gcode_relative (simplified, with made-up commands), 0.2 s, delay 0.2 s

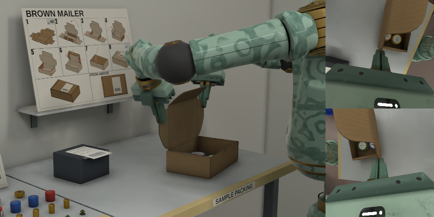R 475 -199 969, 1 46 -89, 100 -5 -2, 2. L 500 77 968, -7 -45 -89, -99 12 2, 2. Base. Camera -103 1425 1280, 40 -90 -19, -91 -41 1

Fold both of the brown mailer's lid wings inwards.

T1 G91 G1 X10.4 Y3.2 Z0.1 A0.1 B-0.2 C0.3 S3.0
T2 G91 G1 X8.8 Y3.3 Z0.1 A-0.1 B0.1 C0.3 S3.0
M100 (base) -9.1 -1.0 -0.3
